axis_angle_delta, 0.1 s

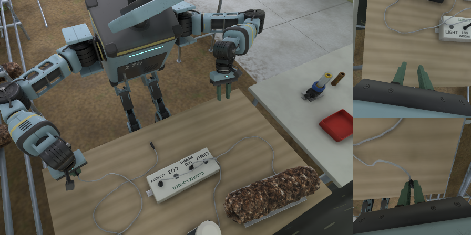R 496 -446 938, -13 -3 -99, 16 -99 1, 10. L 484 232 1018, 42 -7 -91, -17 -98 0, 30. Base. Camera 929 -266 1768, -48 29 -83, 46 89 3

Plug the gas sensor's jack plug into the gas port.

right position: 1.5 4.9 1.2; rotation: 0.20 -0.98 -0.01 8.0; gripper: 0.0
base: 0.0 0.0 0.0
